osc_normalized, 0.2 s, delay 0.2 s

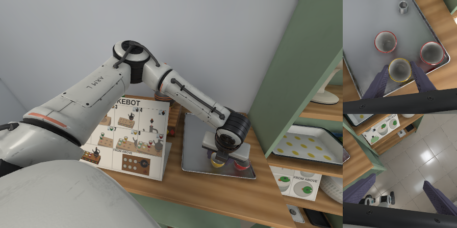R 365 -321 316, 25 -7 -97, -26 -97 0, 128. L 491 108 47, 34 8 -94, 23 -97 0, 57. Base. Head 40 37. Camera 137 56 497, 61 52 -60, 65 -76 0

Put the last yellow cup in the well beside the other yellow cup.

[0.000, 0.000, 0.000, 0.000, 0.000, 0.000, -1.00, 0.000, 0.020, 0.126, 0.000, 0.000, 0.000, 0.27, 0.000, 0.000, 0.000, 0.000, 0.000]
